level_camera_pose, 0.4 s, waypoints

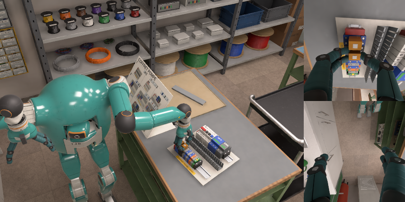R -421 830 625, 0 100 0, 89 0 45, 126, tips 0 -75 146, 12 74 147, -12 74 147. L 194 1142 921, 11 99 -8, 80 -4 59, 22, tips 0 20 145, 12 -19 146, -12 -19 146. Base. Camera 1215, 1 67 74, 100 -2 0
R395707406500600500589500545126t500500500i500500500m500500500 L549785480511599492580496559022t500500500i500500500m500500500 B500500500

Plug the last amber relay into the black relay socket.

L549787480510599493580496560007t500482493i500514496m500516494
